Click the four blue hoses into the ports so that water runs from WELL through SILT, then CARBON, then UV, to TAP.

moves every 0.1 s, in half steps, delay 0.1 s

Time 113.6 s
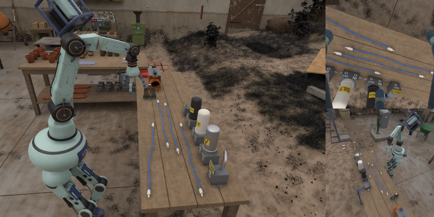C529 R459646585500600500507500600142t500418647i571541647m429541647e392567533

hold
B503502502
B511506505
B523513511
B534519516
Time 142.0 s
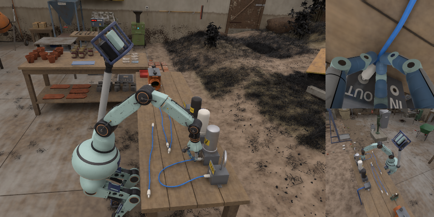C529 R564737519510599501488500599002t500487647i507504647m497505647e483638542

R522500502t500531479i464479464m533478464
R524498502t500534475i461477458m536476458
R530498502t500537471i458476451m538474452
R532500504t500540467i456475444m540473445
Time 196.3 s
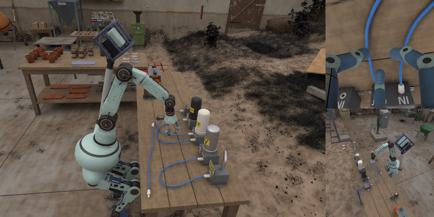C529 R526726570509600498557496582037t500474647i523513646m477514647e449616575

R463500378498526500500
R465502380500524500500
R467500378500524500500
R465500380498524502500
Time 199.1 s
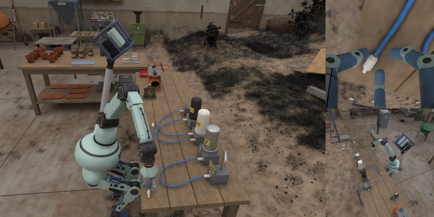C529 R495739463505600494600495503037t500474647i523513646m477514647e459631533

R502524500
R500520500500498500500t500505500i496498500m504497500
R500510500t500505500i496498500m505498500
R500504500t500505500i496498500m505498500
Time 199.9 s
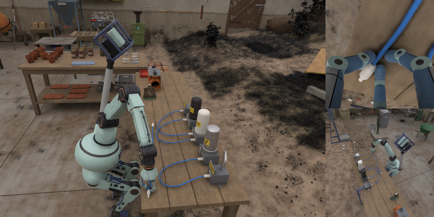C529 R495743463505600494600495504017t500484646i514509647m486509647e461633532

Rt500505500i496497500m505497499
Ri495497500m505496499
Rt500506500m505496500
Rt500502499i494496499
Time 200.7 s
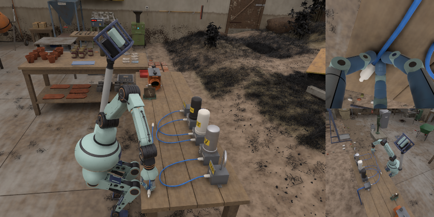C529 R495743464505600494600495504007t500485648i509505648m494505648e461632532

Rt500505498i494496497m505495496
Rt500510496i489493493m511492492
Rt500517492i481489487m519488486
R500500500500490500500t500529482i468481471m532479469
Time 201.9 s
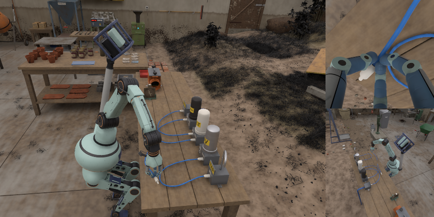C529 R503727476508600495585496553002t500487647i506505647m496504648e458626542

R579500595500456500500
R581504595500456502500t500526485i471481474m531481472
R581504595500456500500t500524486i473483477m529482475
R581502595500456500500
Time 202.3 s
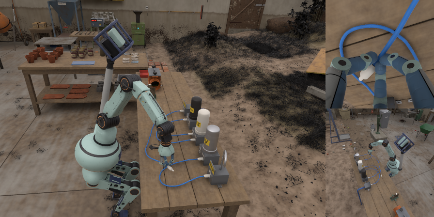C529 R520727496508600497563498578001t500487647i505505647m496504648e461624551

R581502595500456500500t500527483i469480471m533479469
R579506595500456500500t500531479i465478465m536477462
R575510591500456500500t500534475i462476458m539476455
R565516583500456500500m539476456
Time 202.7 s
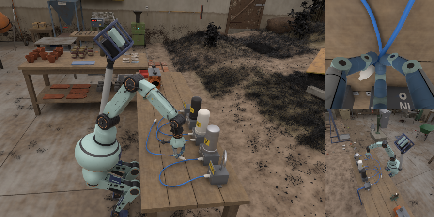C529 R538728517508600498534499594001t500488647i505505647m496504648e466626557

R553524573500456498500
R539526558500456498500i463477459
R526528544500458500500t500529481i467479468m534479466
R516522530500464500500t500527483i469480471m532480469
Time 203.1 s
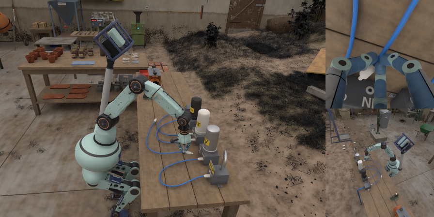C529 R548733532508600500501500600001t500488646i505505647m496504647e472630560

R508514518500472500500t500521488i475484480m526483478
R504506508
hold
R500500500
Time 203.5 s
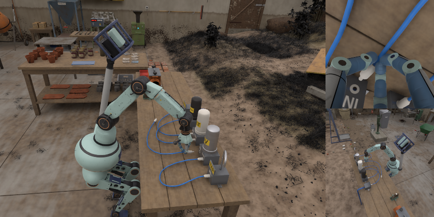C529 R550736535507600501485500599002t500487647i505505647m496504648e474632561

hold
R502500500500498500500
R512498500500496500500
R522498500500496500500
R526498500500496498500
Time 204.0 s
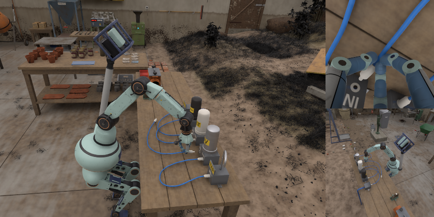C529 R552736535508600501483500599002t500487647i505505647m496504648e475632561

R526498502502494498500
R524498502502494498500
R522502502500494500500
R518504504
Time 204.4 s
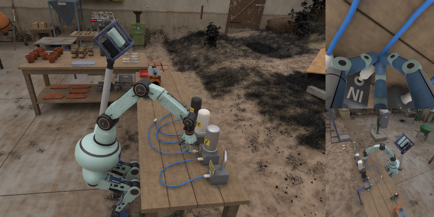C529 R557735536509600502479500598002t500487647i505505647m496504648e478635560

R514506504
R508508504
R508506504
R508504504
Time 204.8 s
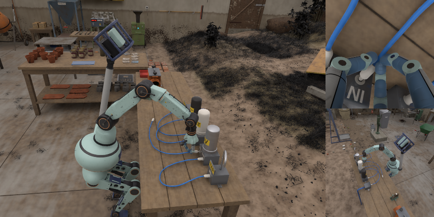C529 R560737537508600502478500598002t500487647i505505647m496504648e481637560

R508504502
R510502502
R514498502
R518498502t500526485i471481474m531480472
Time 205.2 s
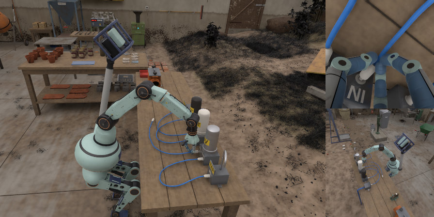C529 R561737537508600502478500598002t500487647i505505647m496504648e482639560

R522498502t500529481i467479468m534478466
R522500502t500533477i464477461m538476458
R526498502t500535473i461475455m540474452
R530500504t500538469i459474448m542473445
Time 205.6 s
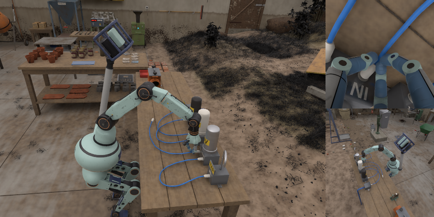C529 R564737537507600502478499598001t500488647i505505647m496505647e484640560

R532500504t500539467i458473445m542472442
R526500502
hold
hold
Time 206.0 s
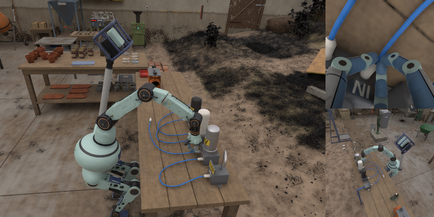C529 R565737537506600502478499598001t500488646i506505647m497505647e485642559

R518502502
R512502502
R508500500
R502500500
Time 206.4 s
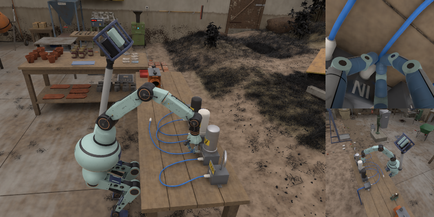C529 R565737537507600502478500598001t500488646i505505647m497505647e485642559

R498502500
R494500500t500538468i458474446m542473443
Rt500530478i466478463m534478461
Rt500510493i489491489m510492488
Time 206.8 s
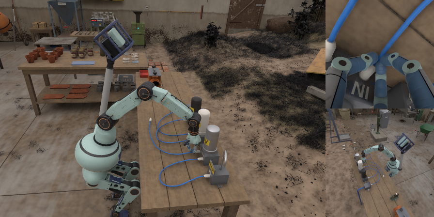C529 R564737537508600502478500598001t500488646i505505647m497504647e483640560

Rt500495500i509503499m489504499
Rt500492501i512505501m486505500
R498498500t500493501i514504501m485505500
Ri512504502m488505501
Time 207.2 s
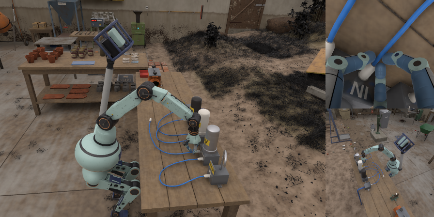C529 R564737537508600502478500598016t500482646i513508646m488508646e483640560

Rt500499500i504501501m496502501
Rt500501500i499500500m501500501
R498494502500496500500t500494500i503503500m497502500
R492486504500486500500
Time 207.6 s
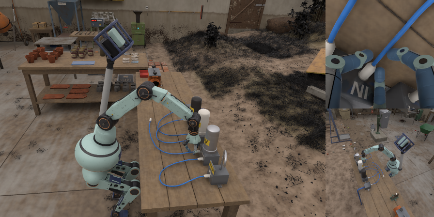C529 R564737537508600502478500598026t500480647i519510647m481511647e483640560

R480476510500478500500m496502500
R470466518500474502500i502501500
R458460532500472502500
R446462549500470502500
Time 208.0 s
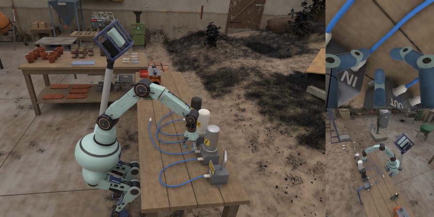C529 R559731540507600503462500592037t500473647i523513647m477513647e479636561

R439472565500470502500
R433484581502472502500
R431492591502472502500
R431496595500472502500
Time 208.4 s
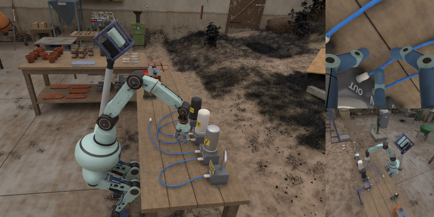C529 R547726553506600505445500583037t500473647i523513647m477513647e467626568

R433500593500472504500
R433500593502472504500
R431500593502472502500
R431500593502470502500
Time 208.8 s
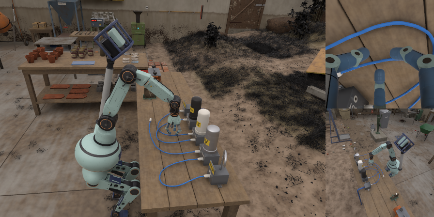C529 R530725576503600506427499568037t500473647i523513647m477513647e455619574

R433500593502470502500
R433500595502472502500
R433498595502472504500
R433498595502472504500
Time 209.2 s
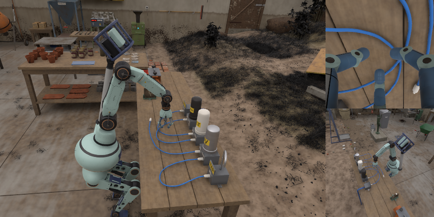C529 R515726596502600506414498551037t500473647i523513647m477513647e445615577

R431504593500472502500
R431510593502470502500
R437514587502472504500
R443520579502472504500
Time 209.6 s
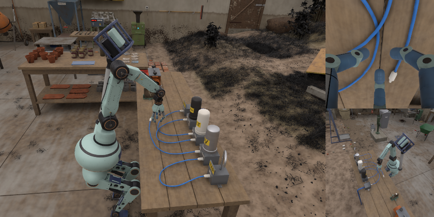C529 R500727616499600506405497530037t500473647i523513647m477513647e440614577

R453522566502472502500
R460522550502472502500
R472518536502472502500
R482512524502474502500
